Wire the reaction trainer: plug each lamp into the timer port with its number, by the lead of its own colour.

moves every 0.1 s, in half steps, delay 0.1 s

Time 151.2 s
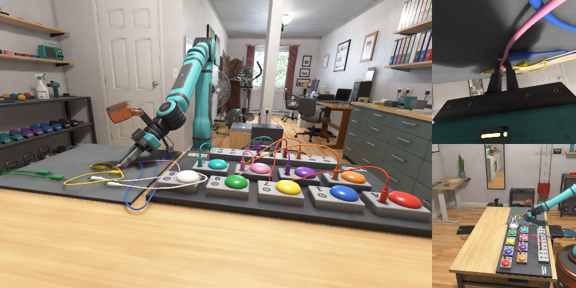C517 R427567405440562449564500424010

R526414501506486492500
R536390501510478488500
R544378503514470486500
R564376502517462483500
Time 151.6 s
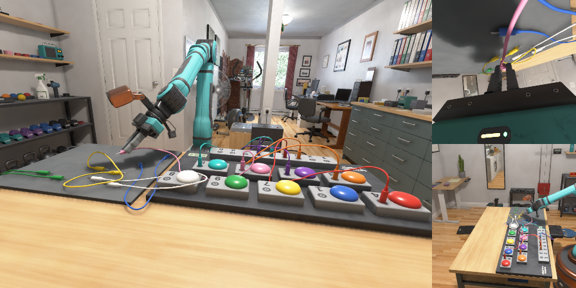C517 R432551405449568447572500431010

R586382503523456481500
R616402502529448481500
R640428502533442481500
R656456501537436481500
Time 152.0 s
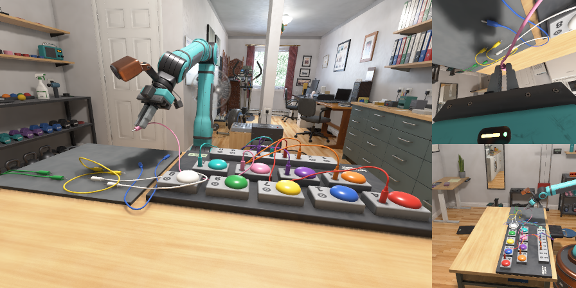C517 R449533406471580448588501453010

R664476501541432483500
R664486503546430487500
R662490503550430490500
R658492505550430496500
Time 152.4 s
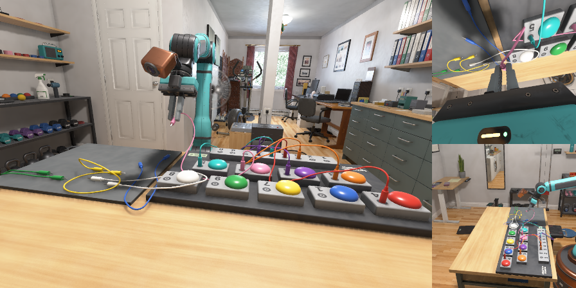C517 R476530406496593463600501491010

R654492503550430500500
R652492503550430506500
R652492503548432511500
R650494503547432517500
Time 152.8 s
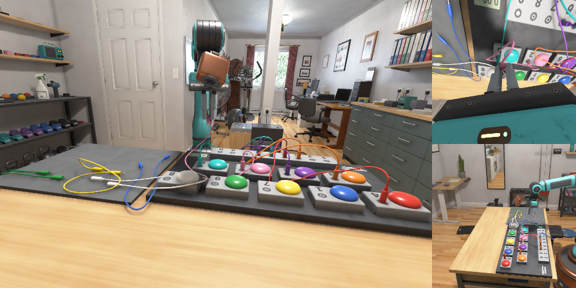C517 R501528406502600491595501532010

R648494505543434521500
R646492506541434525500
R646492504537436527500
R648492503533438531500
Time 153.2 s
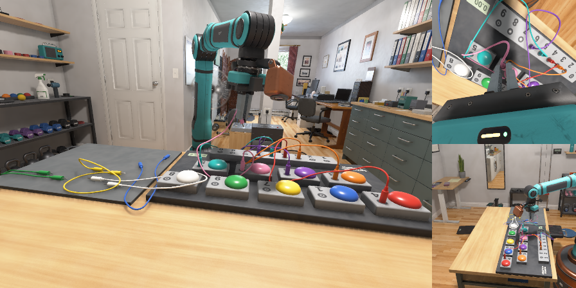C517 R526527406488598513575501566010

R650492503529440533500
R650492503525442533500
R652492503521446533500
R652496503517450533500
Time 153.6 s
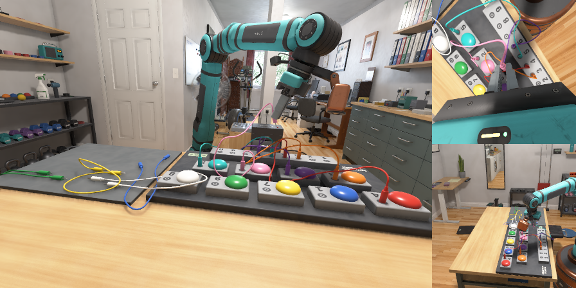C517 R552526406464591519548500588010

R656502503513452532500
R648526503511458528500
R636560504507462524500
R606590505505472520500
